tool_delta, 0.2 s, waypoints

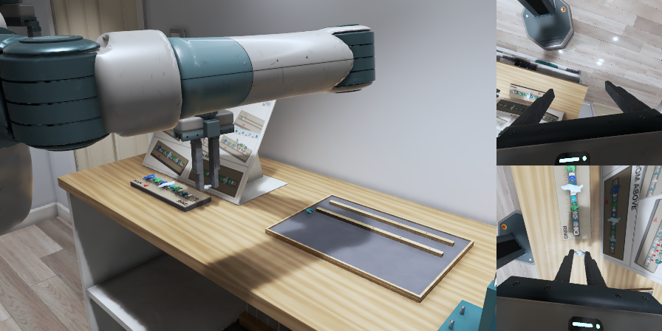R -100 386 937, 0 100 0, 84 0 55, 26. L -556 153 1053, 0 100 0, -94 0 34, 128. Base. Camera 456, 0 34 94, 100 1 0

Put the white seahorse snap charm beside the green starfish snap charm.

R559468507500500503474 L500500500500500500500 B500500500
